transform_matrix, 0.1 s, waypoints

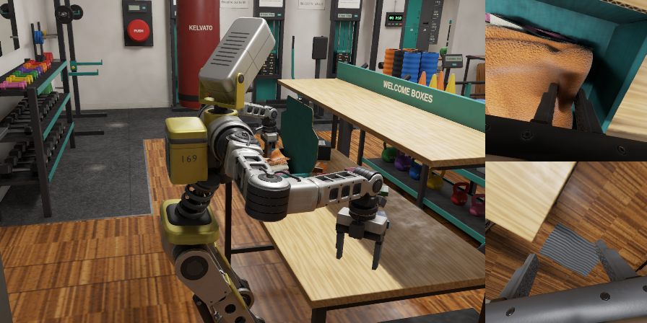R 305 -424 151, 0 0 -100, 71 -71 0, 80. L 392 638 67, 0 0 -100, 0 100 0, 25. Base. Camera -220 -1322 750, 23 92 -33, 97 -24 2
right matrix: 0.707 0.707 0.000 0.305 0.707 -0.707 0.000 -0.424 0.000 0.000 -1.000 0.151; gripper: 0.080
left matrix: -1.000 -0.003 0.003 0.392 -0.003 1.000 0.001 0.638 -0.003 0.001 -1.000 0.067; gripper: 0.025
base: 0.000 0.000 0.000

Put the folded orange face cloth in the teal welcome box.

right matrix: 0.711 0.703 -0.005 0.305 0.703 -0.711 -0.002 -0.423 -0.005 -0.002 -1.000 0.152
left matrix: -1.000 0.007 -0.004 0.392 0.007 1.000 0.004 0.639 0.004 0.004 -1.000 0.067; gripper: 0.047
